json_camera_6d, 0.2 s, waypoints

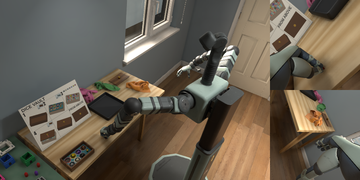R 432 -120 1949, -9 79 61, -99 -12 0, 81, tips 13 -10 103, 18 89 104, 3 90 105, -11 90 102. L -193 316 1483, -8 79 61, 82 40 -41, 0, tips 12 -33 105, 19 -38 104, 5 -45 105, -8 -34 53. Base. Camera 1194, 8 -78 -62
{"right": {"position": [0.432, -0.120, 1.949], "rotation": [-0.074, 0.604, -0.794, -0.993, -0.120, 0.002], "gripper": 0.081, "thumb": [0.013, -0.010, 0.103], "index": [0.018, 0.089, 0.104], "middle": [0.003, 0.090, 0.105], "ring": [-0.011, 0.090, 0.102]}, "left": {"position": [-0.193, 0.316, 1.483], "rotation": [0.571, -0.467, 0.675, 0.817, 0.402, -0.413], "gripper": 0.000, "thumb": [0.012, -0.033, 0.105], "index": [0.019, -0.038, 0.104], "middle": [0.005, -0.045, 0.105], "ring": [-0.008, -0.034, 0.053]}, "base": [0.000, 0.000, 0.000]}

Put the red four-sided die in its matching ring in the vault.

{"right": {"position": [0.432, -0.120, 1.949], "rotation": [-0.074, 0.603, -0.794, -0.993, -0.120, 0.002], "gripper": 0.081, "thumb": [0.013, -0.010, 0.103], "index": [0.018, 0.089, 0.104], "middle": [0.003, 0.090, 0.105], "ring": [-0.011, 0.090, 0.102]}, "left": {"position": [-0.198, 0.341, 1.452], "rotation": [0.570, -0.467, 0.676, 0.818, 0.402, -0.412], "gripper": 0.000, "thumb": [0.013, -0.035, 0.104], "index": [0.019, -0.040, 0.105], "middle": [0.005, -0.044, 0.105], "ring": [-0.008, -0.034, 0.053]}, "base": [0.000, 0.000, 0.000]}
